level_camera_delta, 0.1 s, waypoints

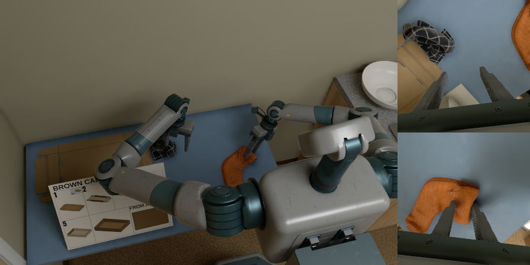R 289 1525 957, -34 90 -26, 71 43 56, 36. L -41 1373 894, 0 100 0, 96 0 -28, 74. Base. Camera 1550, 3 82 57, 100 -4 0

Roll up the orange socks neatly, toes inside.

R497504499511500486500 L499500500500501500500 B500500500
